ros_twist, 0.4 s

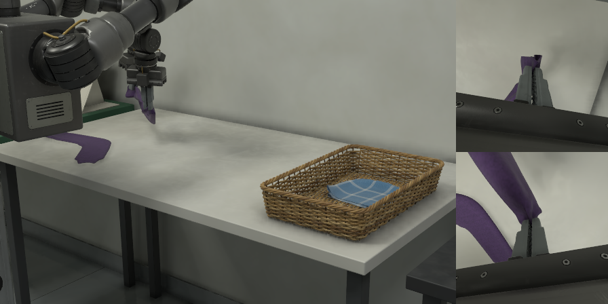R 502 63 136, 9 12 -99, 57 -82 -5, 3. L 651 352 138, -1 25 -97, 100 3 0, 4. Base. Camera -703 -1597 590, 65 70 -29, 73 -68 -2

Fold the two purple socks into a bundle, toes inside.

right_twist: {linear: {x: -0.066, y: 0.005, z: -0.004}, angular: {x: 0.06, y: 0.16, z: 0.15}}
right_gripper: {position: 0.000}
left_twist: {linear: {x: -0.104, y: 0.020, z: -0.007}, angular: {x: -0.13, y: 0.00, z: 0.12}}
left_gripper: {position: 0.006}
cmd_vel: {linear: {x: 0.000, y: 0.000}, angular: {z: 0.000}}
